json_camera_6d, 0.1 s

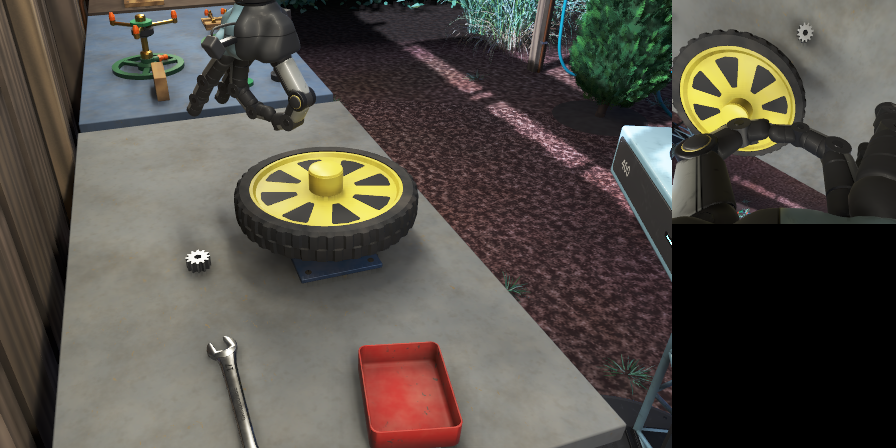R -104 -150 896, 2 84 55, -82 -30 49, 0, tips 0 -28 157, 30 119 162, 0 -8 150, -30 119 162. Camera 563, 0 -84 -54
{"arm": {"position": [-0.104, -0.150, 0.896], "rotation": [-0.576, 0.455, -0.679, -0.817, -0.305, 0.489], "gripper": 0.000, "thumb": [0.000, -0.028, 0.157], "index": [0.030, 0.119, 0.162], "middle": [0.000, -0.008, 0.150], "ring": [-0.030, 0.119, 0.162]}}

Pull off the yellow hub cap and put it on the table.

{"arm": {"position": [-0.098, -0.149, 0.894], "rotation": [-0.576, 0.455, -0.679, -0.817, -0.305, 0.489], "gripper": 0.013, "thumb": [0.000, -0.019, 0.158], "index": [0.030, 0.125, 0.157], "middle": [0.000, 0.015, 0.160], "ring": [-0.030, 0.125, 0.157]}}
